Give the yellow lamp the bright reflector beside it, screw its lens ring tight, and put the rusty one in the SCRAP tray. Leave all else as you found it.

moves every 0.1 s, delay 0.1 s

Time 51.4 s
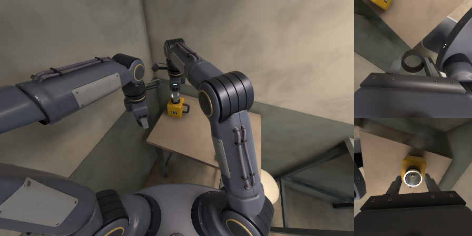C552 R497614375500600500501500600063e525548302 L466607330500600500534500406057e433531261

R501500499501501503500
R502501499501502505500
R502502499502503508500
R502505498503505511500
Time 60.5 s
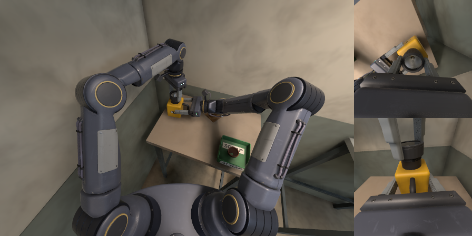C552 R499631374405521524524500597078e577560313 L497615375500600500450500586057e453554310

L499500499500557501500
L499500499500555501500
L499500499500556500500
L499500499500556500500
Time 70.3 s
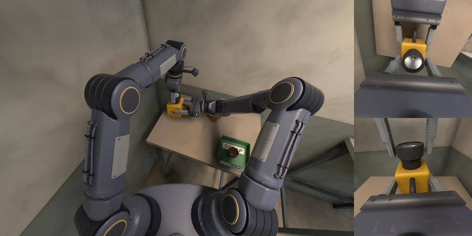C552 R499631374405521523524500597078e577560313 L497616375499600500486500401067e465550304

L499500499500466500500
L499500499500487500500
hold
L500499499500500500479
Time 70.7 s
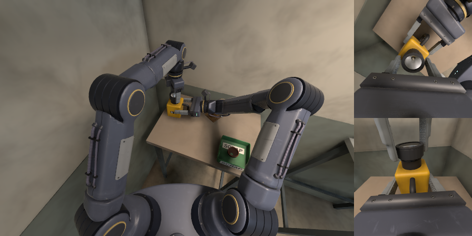C552 R499631374405521523524500597078e577560313 L497616375499600500535500406067e467550303

hold
hold
hold
hold
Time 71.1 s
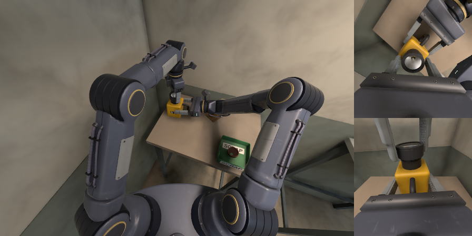C552 R499631374405521523524500597078e577560313 L497616375499600500535500406067e467550303

hold
hold
hold
L499499499500523500500
L499499499500546500500
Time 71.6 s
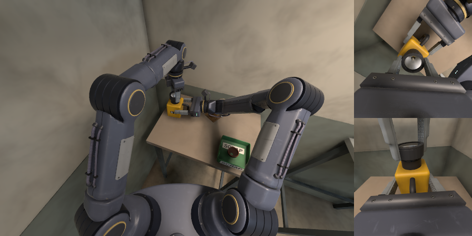C552 R499631374405521523524500597078e577560313 L497616375499600500532500405057e467550303

L499500499500555500500
L499499499500556500500
L499499499499556500500
L499499500499556500500
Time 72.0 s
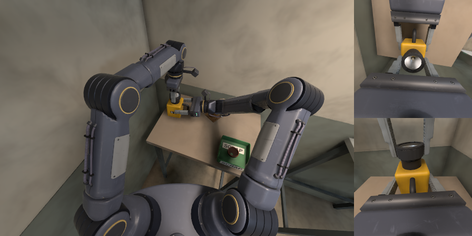C552 R499631375405521524524500597078e577560313 L497616375499600500463500407057e463550304

L499499500500556500500e488505508
L499500499500555500500
L499500499500556500500
L499499500499557501500
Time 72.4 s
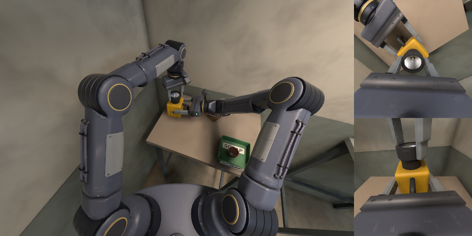C552 R499631375405521524524500597078e577560313 L497616375500600501408500462057e458551306

L500499500499557501500
L500500500500556501500
L500500499500555501500
L500500499500556501500
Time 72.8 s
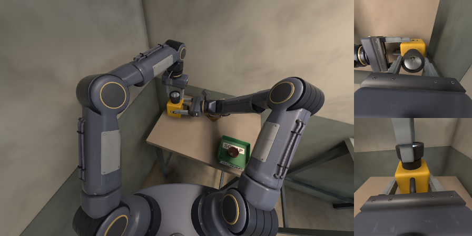C552 R499631375405521524525500597078e577560313 L497616375500600500414500550057e454553309

L500500500500557501500
L500500500500556500500
L500500499500556500500
L500499499500557500500
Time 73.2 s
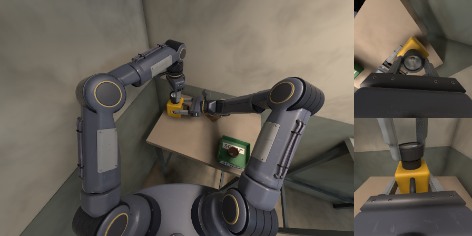C552 R499631375405521524524500597078e577560313 L497616375500600500468500595057e452555311

L501499499501556500500
L501499499500555500500
L501499499500557500500
L500499499500556500500
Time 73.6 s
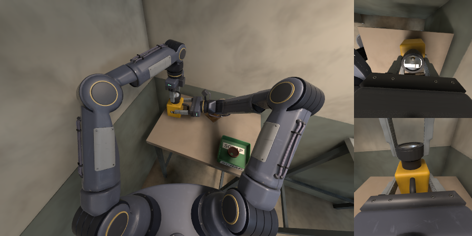C552 R499631374405521524524500597078e577560313 L497616375500600500547500588057e449557313

L500499498500557500500e492508507
L500499498500552500510
L500499498500533500500
L500499498500513500500
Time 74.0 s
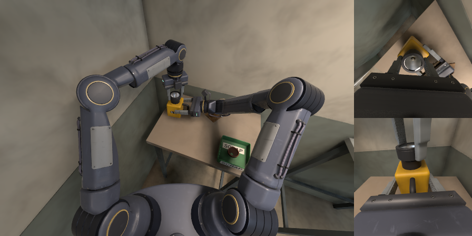C552 R499631374405521524524500597078e577560313 L497616375500600500596500528057e446560315

hold
hold
hold
L499500499500496500500
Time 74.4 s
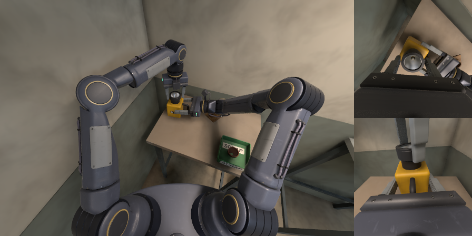C552 R499631374405521524524500597078e577560313 L497616375500600500599500516067e446560315

L499500499500478500500
L500499499500457500500
L500499499501447500500
L500499499501444500500
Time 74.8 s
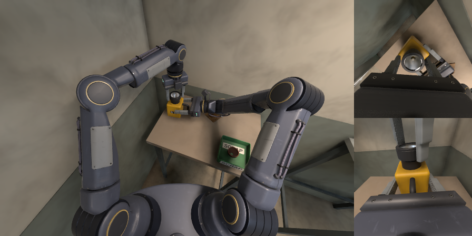C552 R499631374405521523524500597078e577560313 L497616375499600500589501545067e447559315

L499499499500444500500
L499499500500443499500
L499499500501444500500
L500499499501444500500
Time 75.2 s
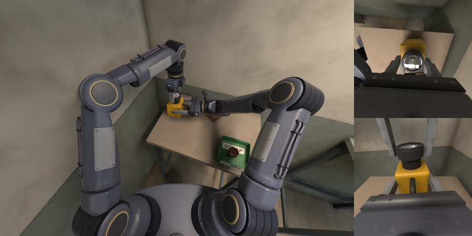C552 R499631374405521523524500597078e577560313 L497616375500600500518500598067e451556312

L500500499500444500500
L499500499500445500500
L500499499500445500500
L500499498501444499500
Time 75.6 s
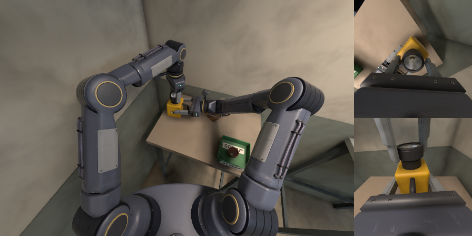C552 R499631374405521523524500597078e577560313 L497617375499600500441500581067e454554310

L499499499501444499500e505497497
L499499499500444500500
L499499499500444500500
L500499499500444500500
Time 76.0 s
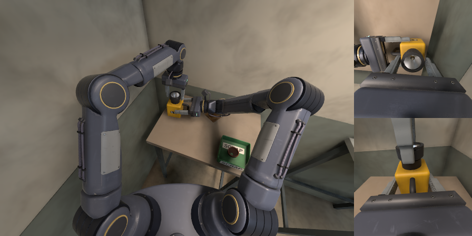C552 R499631375405521523524500597078e577560313 L497616375500600500403500524067e456552308

L499499499500444500500
L500500499500444500500
L500499499501443500500
L499499499501444500500
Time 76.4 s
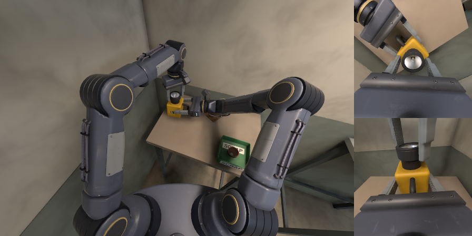C552 R499631374405521523524500597078e577560313 L497616375499600500416499445067e460551306

L499499499501444500500
L499500499501444500500
L500500499500445499500
L499499499500448499500
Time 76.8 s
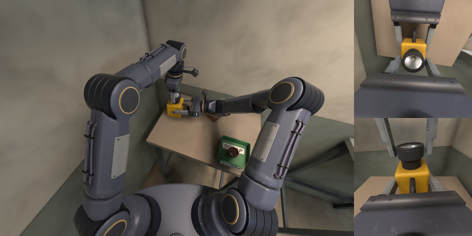C552 R499631374405521523524500597078e577560313 L497616375499600500483500402067e464550304

L499499499500466500500
L500500499500488500500
hold
L498499499501500500479
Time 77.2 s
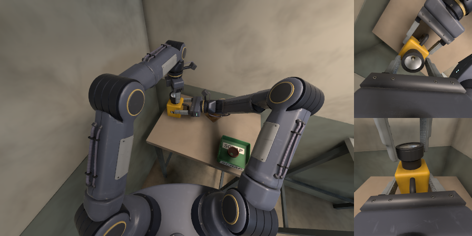C552 R499631374405521523524500597078e577560313 L497616375500600500532500405067e467550303

L499499499
hold
hold
hold
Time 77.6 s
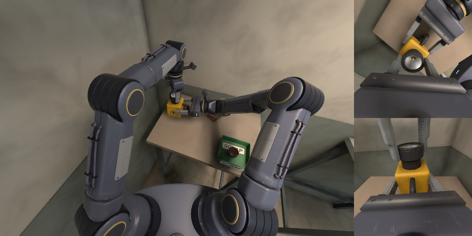C552 R499631375405521523524500597078e577560313 L497616375500600500532501405058e467550303

hold
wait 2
L499499499500523500500
L499500499500546500500
L499500499499555500500
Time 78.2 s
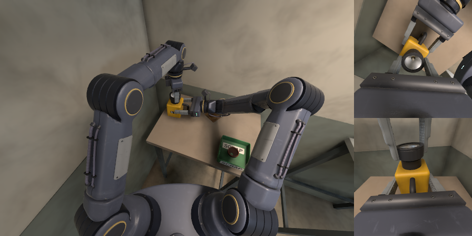C552 R499631375405521523524500597078e577560313 L497616375500600501511501401057e466550303

L499500499499556501500
L499500499500556501500
L499500499499556500500
L499500499499555501500
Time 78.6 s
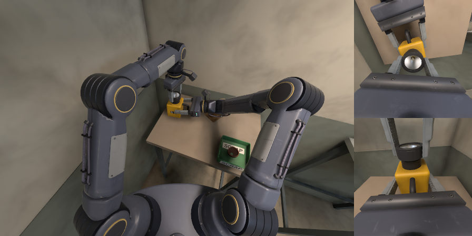C552 R499631375405521524524500597078e577560313 L497616375500600501435500424057e462550305

L499500499499555501500
L499500499500556501500e489506509
L499500499500556501500
L499500500499556501500
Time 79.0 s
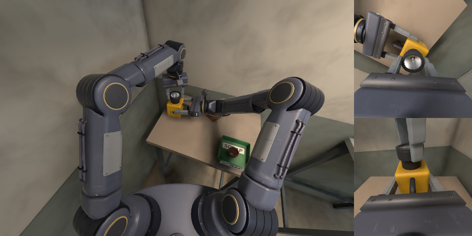C552 R499631375405521524524500597078e577560313 L497616375501600501400501505057e456552308

L500499500500557501500
L500499499500556501500
L500500499500556501500
L500499499500557501500
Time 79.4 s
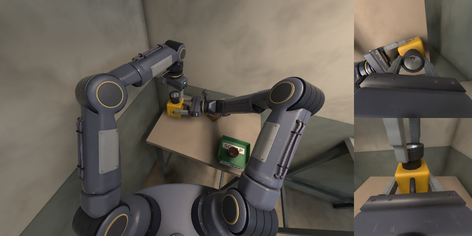C552 R499631375405521524524500597078e577560313 L497616375500600500436500577057e453554310

L500499499500557501500
L500499499500557501500
L500500499500555500500
L500500499500556500500
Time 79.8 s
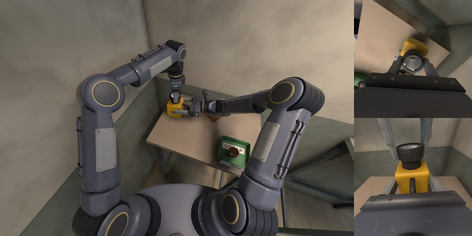C552 R499631374405521524524500597078e577560313 L497616375500600500502500600057e451556312

L500499499500555500500
L500499499500544500500
L500499499500533500500
L500499499500522500500
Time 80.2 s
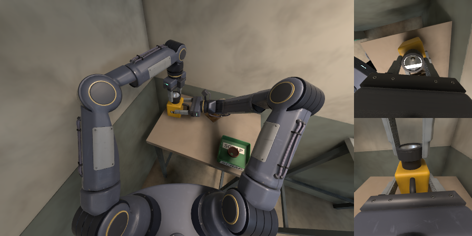C552 R499631374405521524524500597078e577560313 L497617375500600500566500575057e449558313

L500499499500514500500
L500499499500507500500
hold
hold
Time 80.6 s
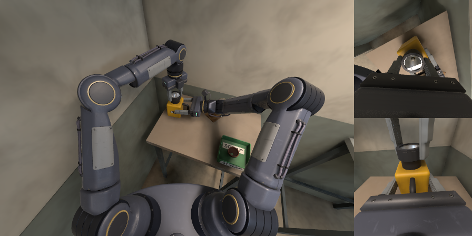C552 R499631374405521524524500597078e577560313 L497617375500600500579500562057e448558314

L500499499500507500500
L500499499500513500500
L500499499500511500500
hold
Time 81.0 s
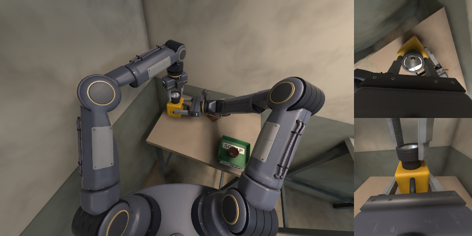C552 R499631375405521524525500597078e577560313 L497617375500600500584500554057e448558314

hold
L500499498500504500500
L500499498500506500500
hold
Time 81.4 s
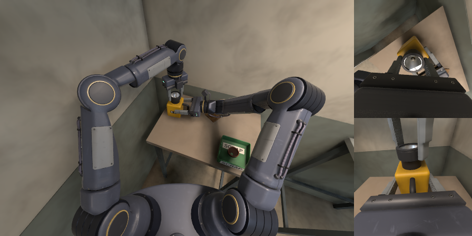C552 R499631375405521525525500597078e577560313 L497617375500600500586500551057e447558314

hold
R499500499500498500512 L500499498500503500513
hold
hold
hold
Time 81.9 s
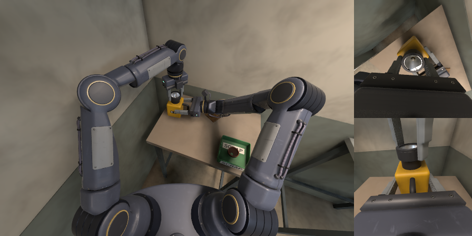C552 R499631375405521525526500597080e577560313 L497617375500600500587500550057e447558314

hold
hold
R500498498500499500510 L499499500500500500520
R503497498 L499497499
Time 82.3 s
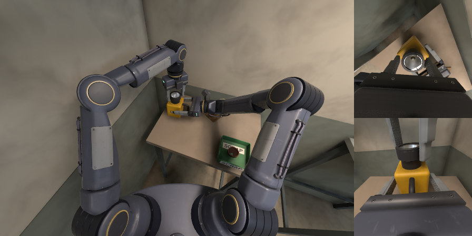C552 R499631375405521524524500597090e577560313 L497616375500600500588500548070e447558314

R507496497 L499492499
R515494495 L499485498
R522491493 L497479497
R529484492 L493475491
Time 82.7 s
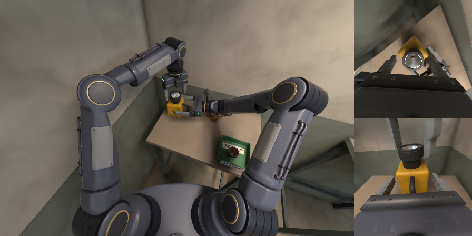C552 R502630373405521523524500597100e578559311 L497613375500600500588500548090e448558314

R531479491 L488474486
R530476491 L485478482
R524476492 L485484482
R516481495 L488490486
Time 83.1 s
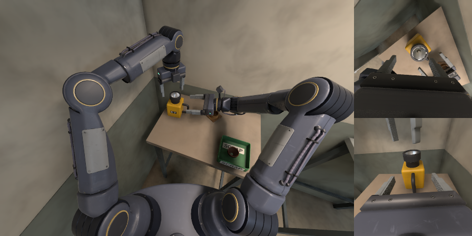C552 R515622370405521523524500597100e582553303 L493603370500600500588500548090e444553309

R509487497 L492495491
R504494499 L495498495
R501497499
hold
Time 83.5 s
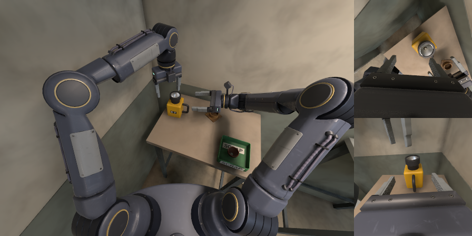C552 R520616369405521523524500597100e583550299 L489601366500600500588500548090e440550305

hold
hold
hold
hold
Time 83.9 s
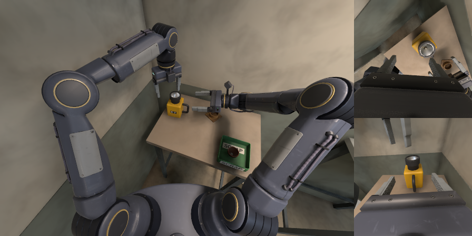C552 R520616369405521523523500597100e583550299 L489601366500600500588500548090e440550305

hold
hold
hold
hold
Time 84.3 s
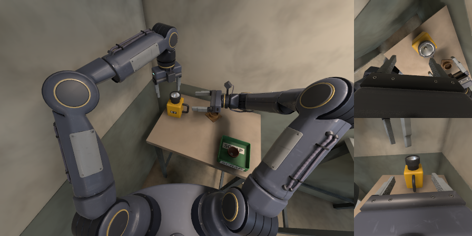C552 R520616369405521523523500597100e583550299 L489601366500600500588500548090e440550305

done
